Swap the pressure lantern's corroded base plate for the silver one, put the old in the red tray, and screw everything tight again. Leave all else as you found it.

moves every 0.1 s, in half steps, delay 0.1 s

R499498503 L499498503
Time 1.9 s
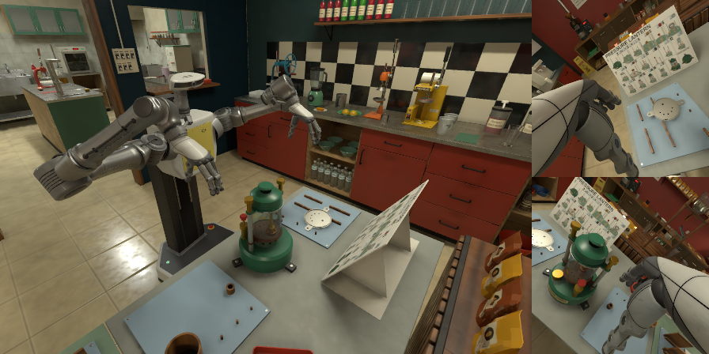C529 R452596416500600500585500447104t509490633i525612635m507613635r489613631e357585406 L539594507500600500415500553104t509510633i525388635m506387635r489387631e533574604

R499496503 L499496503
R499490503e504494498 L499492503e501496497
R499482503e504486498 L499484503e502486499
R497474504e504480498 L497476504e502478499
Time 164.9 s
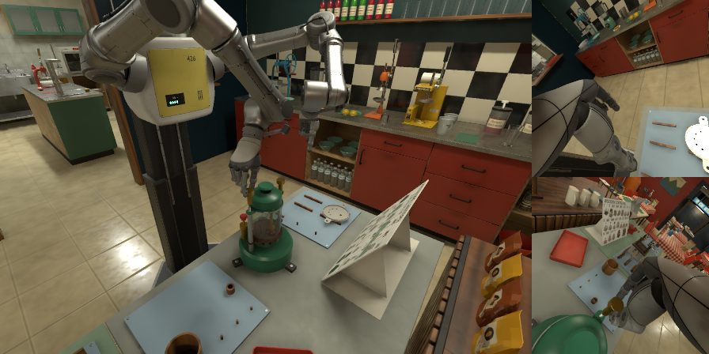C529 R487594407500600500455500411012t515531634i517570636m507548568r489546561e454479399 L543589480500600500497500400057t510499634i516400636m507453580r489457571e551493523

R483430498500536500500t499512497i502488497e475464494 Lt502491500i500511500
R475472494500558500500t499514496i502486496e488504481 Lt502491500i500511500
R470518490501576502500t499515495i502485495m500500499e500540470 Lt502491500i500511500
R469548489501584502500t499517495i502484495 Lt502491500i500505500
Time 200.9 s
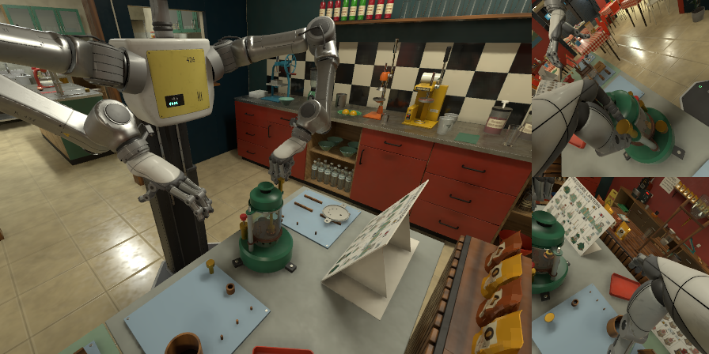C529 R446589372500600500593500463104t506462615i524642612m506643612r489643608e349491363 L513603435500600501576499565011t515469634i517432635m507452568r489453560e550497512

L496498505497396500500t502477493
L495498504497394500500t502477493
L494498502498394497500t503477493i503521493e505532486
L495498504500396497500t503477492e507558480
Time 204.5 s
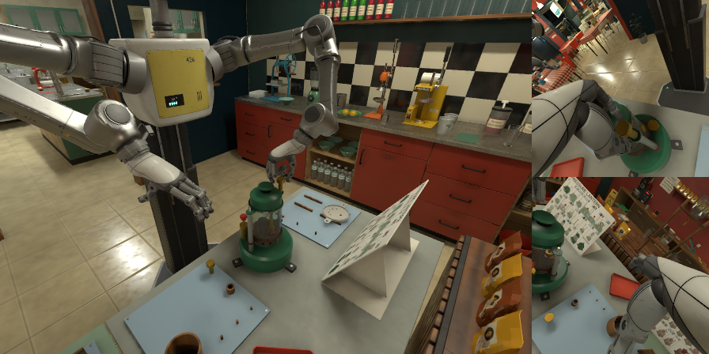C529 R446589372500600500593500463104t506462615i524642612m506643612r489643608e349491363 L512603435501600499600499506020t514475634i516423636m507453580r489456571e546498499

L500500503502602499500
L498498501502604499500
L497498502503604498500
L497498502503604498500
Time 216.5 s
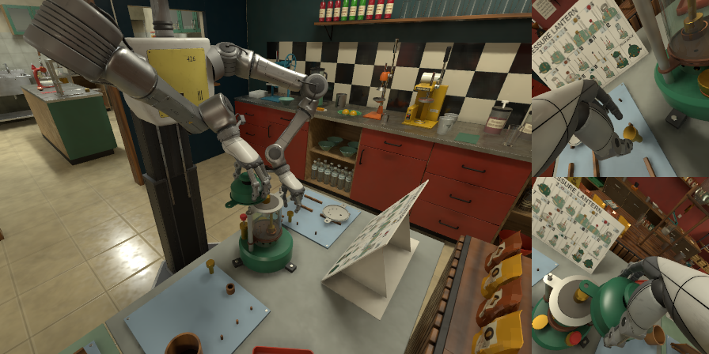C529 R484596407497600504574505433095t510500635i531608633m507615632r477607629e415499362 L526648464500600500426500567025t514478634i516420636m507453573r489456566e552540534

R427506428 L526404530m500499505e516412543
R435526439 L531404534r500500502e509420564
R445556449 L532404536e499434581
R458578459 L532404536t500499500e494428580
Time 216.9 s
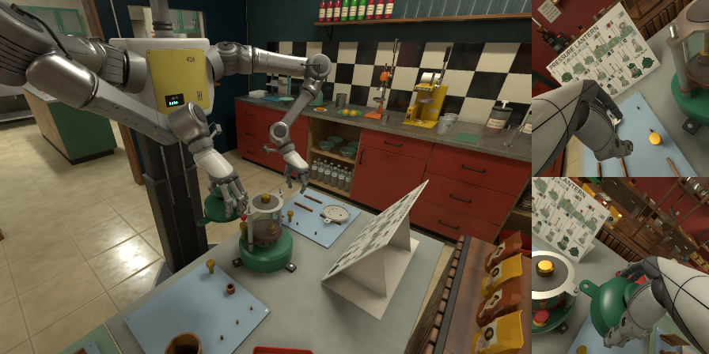C529 R470599394497600504574505433095t510500635i531608633m507615632r477607629e398500357 L531630469500600500426500567026t514479634i516420635m507453580r489457570e554527543

R467588467 L534406534e489418571
R471594472 L533410533e483418563
R471594472e471584495 L529416531e478428560
R471594472e463588498 L521434524e479448549
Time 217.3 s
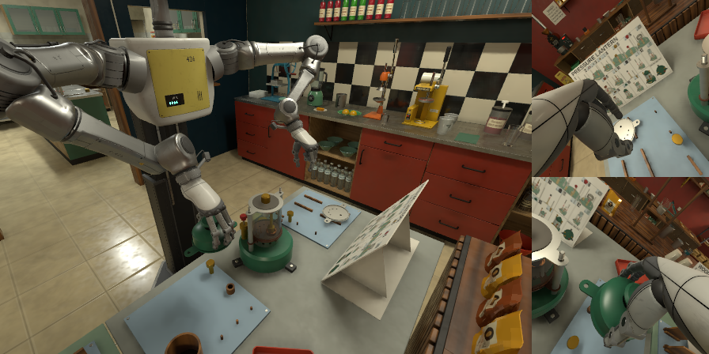C529 R463618385496600503574505433095t510500635i531608633m507615632r477607629e391513354 L539609476500600500426500567025t514478634i516420635m507453580r489457571e552510561

R471592472e474576502 L513454517e484468532
R471594472e484568505 L507474510e493480510
R472594474e486566508
R479596479e494570512
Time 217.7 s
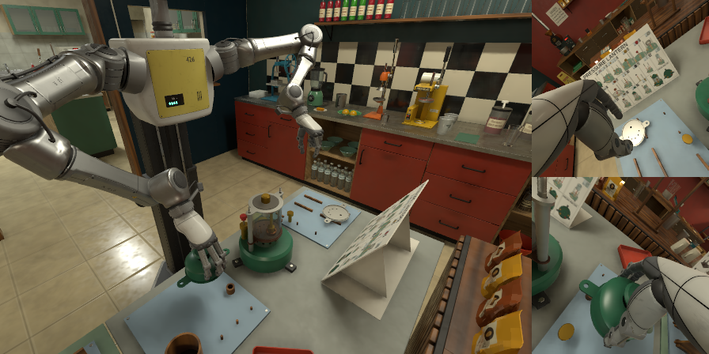C529 R456639379496600503574506433095t510500635i531608633m507615632r477607629e385530355 L543599480500600500426500567025t514478634i516420635m507453580r489457571e548501569

R489594489e504570515
R495578496e509562515
R498560501
R500538503
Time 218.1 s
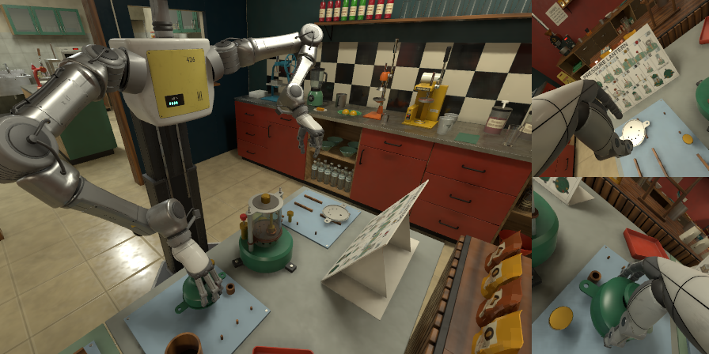C529 R453660375496600504574506433095t510500635i531608633m507615632r477607629e384544357 L543599480500600500426500567025t514478634i516420635m507453580r489457571e548501569

R500524503
R500510500
hold
R498498501
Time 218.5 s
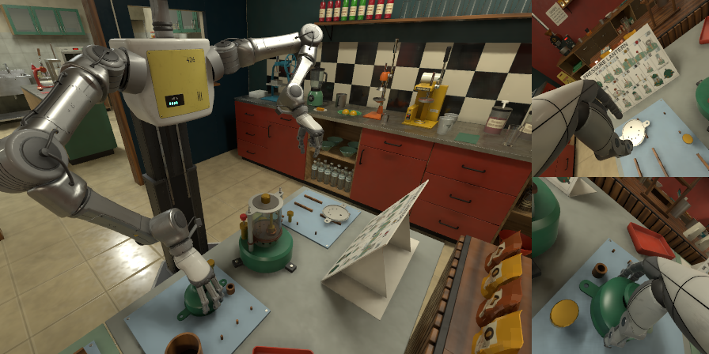C529 R453666376496600504574505433095t510500635i531608633m507615632r477607629e385550359 L543599480500600500426500567025t514478634i516420635m507453580r489457571e548501569

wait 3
R500498503
hold
hold
R498500501t502514501i498494501m500493501r501496501
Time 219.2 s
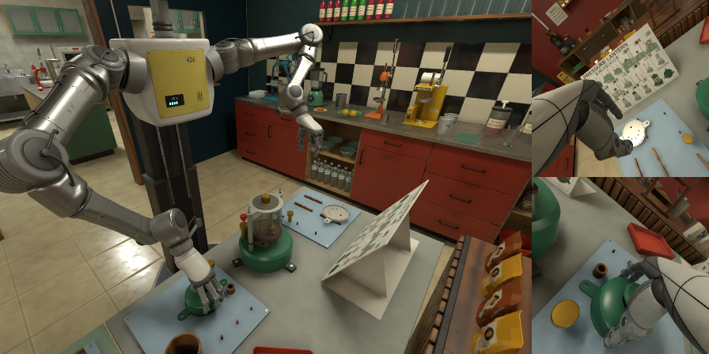C529 R453666376496600503574505433095t510500635i531608633m507615632r477607629e385550359 L543599480500600500426500567025t514478634i516420635m507453580r489457571e548501569

Rt501506501i499498501m500497501r501498500
R498498501t500500501i500501500m500501500r500501500
Rt500499500
Ri500501500m500501499r500501500
Rt500501500i500501500m500501499r500501500
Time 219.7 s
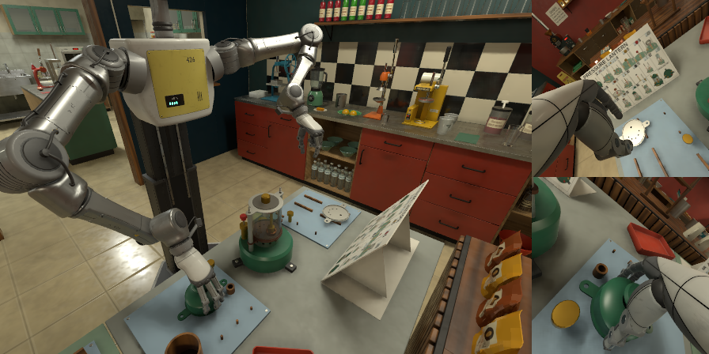C529 R453666376496600503574505433100t510497635i531609633m507616632r477608629e385550359 L543599480500600500426500567025t514478634i516420635m507453580r489457571e548501569

Rt500499500i500502500m500502498r500503500
Rt499493498i499505500m500506496r502506500
Rt498486495i496508500m500511494r506511499
Rt498484493i495511496m500514492r506513496
Rt498486493i495511493m500514490r507512494
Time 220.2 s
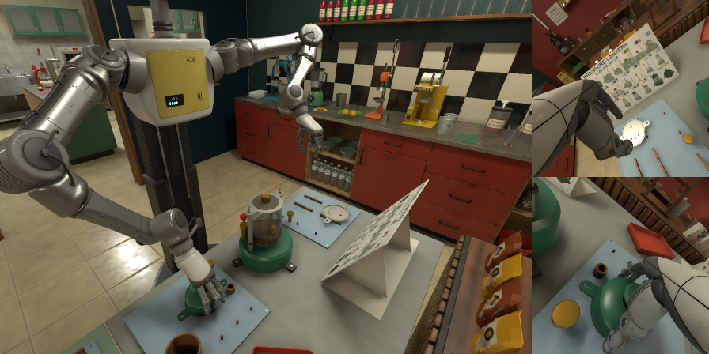C529 R453666376496600503574505433104t509491633i530616633m507623628r479615629e385550359 L543599480500600500426500567025t514478634i516420635m507453580r489457571e548501569

Rt498487495i497513491m500513490r506510493
Rt499488494i499511490m500511490r505509492
Ri499506493m500506494
Ri500501497m500502498r501504497
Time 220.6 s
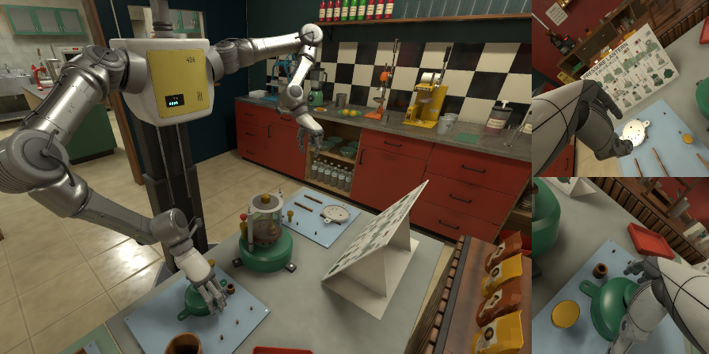C529 R453666376496600503574505433104t507474627i525631624m507640616r488629621e385550359 L543599480500600500426500567025t514478634i516420635m507453580r489457571e548501569

Rm500499501
Rm500498502
Rm500497503
R498496501m500497503
Rm500497503
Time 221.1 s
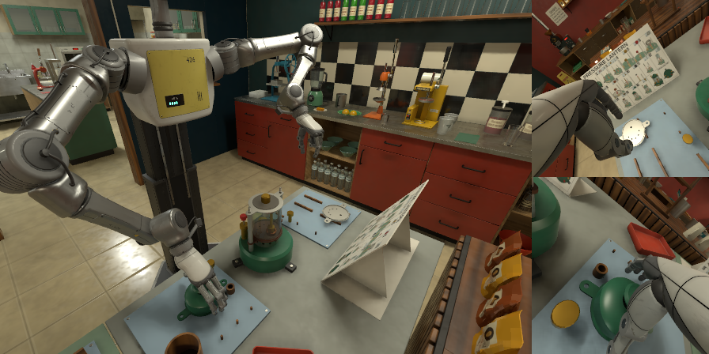C529 R453666376496600503574505433104t506469622i525632621m507640615r489633618e385550359 L543599480500600500426500567025t514478634i516420635m507453580r489457571e548501569

R498496501m500497502
R498480501m500497502
R498460501m500497503e503468490
R500434500m500497503e501446484
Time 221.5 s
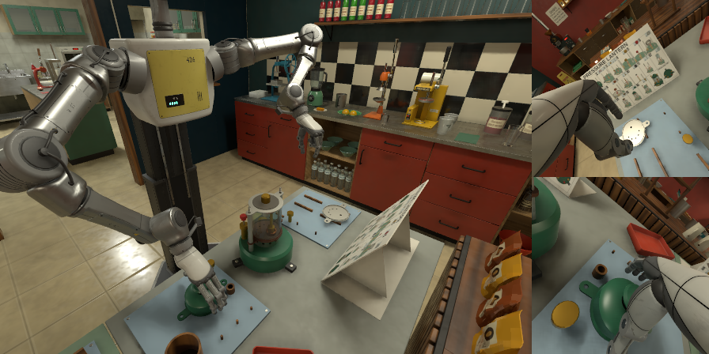C529 R453664376496600503574505433104t506469622i525632621m507636618r489633618e384549359 L543599480500600500426500567025t514478634i516420635m507453580r489457571e548501569

R500412500m500497503e494432482
R509404511e499432486
R520406525e513440490
R535416542497500500500e534454494
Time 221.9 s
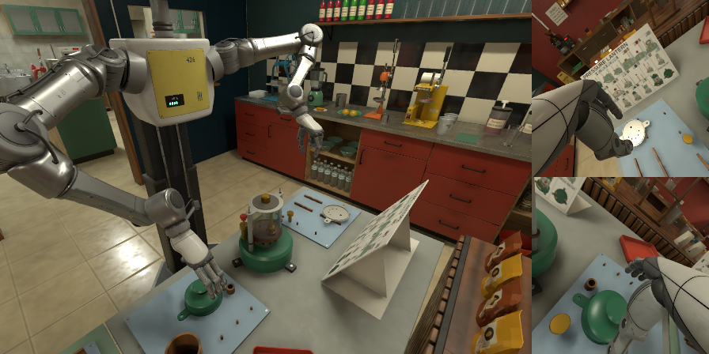C529 R454647377497600503574505433104t506469622i525632621m507633622r489633618e383536355 L543599480500600500426500567025t514478634i516420635m507453580r489457571e548501569

R549426553e553470500
R555430558499498498500e564472504
R555432561499498498500e569474507
R555430561499500498500e571474511
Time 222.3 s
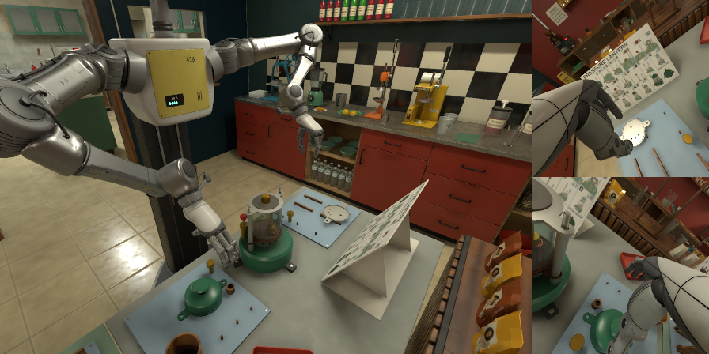C529 R464630387498600502574503433104t506469622i525632621m507632622r489633618e392528355 L543599480500600500426500567025t514478634i516420635m507453580r489457571e548501569

R552432561499500498500e570470512
R552432561498500497500e573470517
R555432561e577468521
R555436561497500500500e581472526
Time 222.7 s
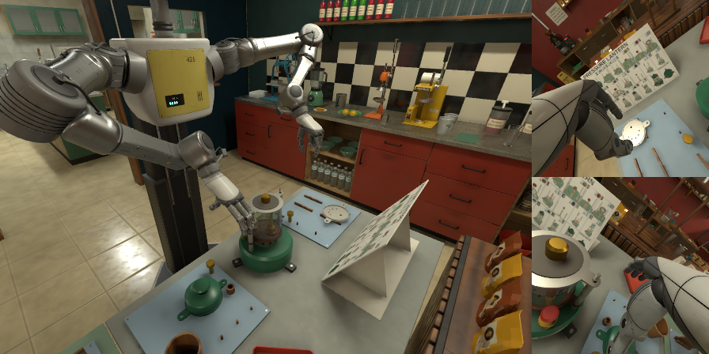C529 R476615400500600501574501433104t506469622i525632621m507632622r489633618e407521358 L543599480500600500426500567025t514478634i516420635m507453580r489457571e548501569

R557442564496500498500e582474531
R563456568e588482538
R565474571498498497500e588496546
R556508563e579520547
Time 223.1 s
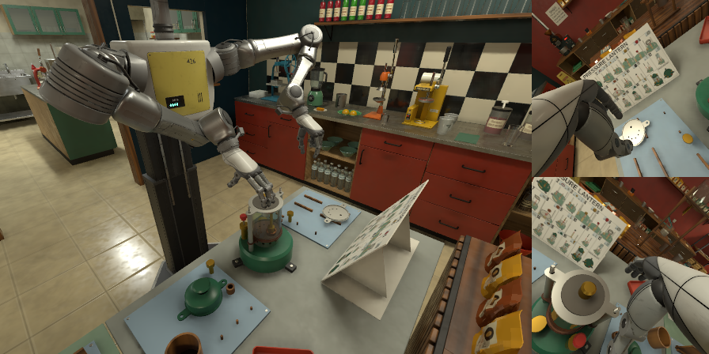C529 R490603414501600499574499433104t506469622i525632621m507632622r489633618e425516365 L543599480500600500426500567025t514478634i516420635m507453580r489457571e548501569

R538546546499500498500e559544540
R520562525
R503566508
R496556498
